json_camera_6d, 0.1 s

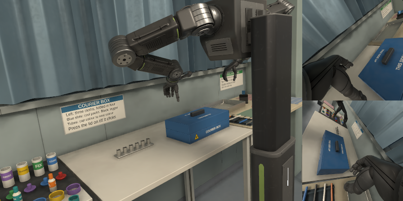R 513 -136 1442, 10 98 18, -99 9 7, 32, tips 13 17 105, 18 62 105, 4 62 105, -11 62 102, -23 63 92. L 126 -17 1193, 20 92 35, 29 29 -91, 81, tips 12 8 103, 18 -84 106, 3 -88 105, -11 -89 102, -23 -86 87. Base. Camera 473, -10 -98 -19
{"right": {"position": [0.513, -0.136, 1.442], "rotation": [-0.055, 0.186, -0.981, -0.994, 0.087, 0.072], "gripper": 0.032, "thumb": [0.013, 0.017, 0.105], "index": [0.018, 0.062, 0.105], "middle": [0.004, 0.062, 0.105], "ring": [-0.011, 0.062, 0.102], "little": [-0.023, 0.063, 0.092]}, "left": {"position": [0.126, -0.017, 1.193], "rotation": [0.936, -0.282, 0.210, 0.291, 0.286, -0.913], "gripper": 0.081, "thumb": [0.012, 0.008, 0.103], "index": [0.018, -0.084, 0.106], "middle": [0.003, -0.088, 0.105], "ring": [-0.011, -0.089, 0.102], "little": [-0.023, -0.086, 0.087]}, "base": [0.000, 0.000, 0.000]}

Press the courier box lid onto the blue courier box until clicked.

{"done": true}
